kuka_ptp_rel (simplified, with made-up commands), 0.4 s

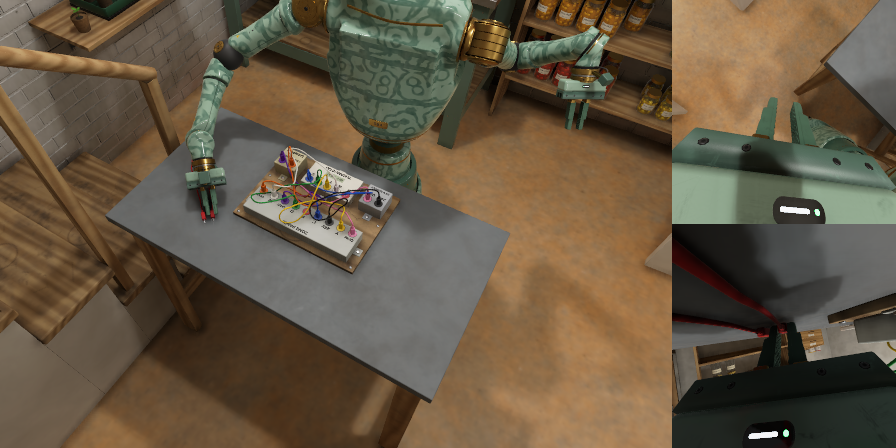R joints 27 57 -43 76 -68 27 -75, 546 -382 15, 69 45 -56, -55 84 0, 11. L joints -45 9 103 138 131 -126 26, 58 533 239, 48 18 -86, 34 -94 0, 20. Torso joints 364. Base. Camera 1250 276 1195, -54 -20 -81, -35 94 0

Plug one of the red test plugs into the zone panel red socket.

R: PTP_REL {A1 12.40, A2 11.66, A3 -13.65, A4 14.73, A5 -17.18, A6 -3.79, A7 33.19}
R: GRIP(0.0)
L: PTP_REL {A1 0.07, A2 0.01, A3 -0.03, A4 -0.17, A5 -0.03, A6 -0.05, A7 -0.12}
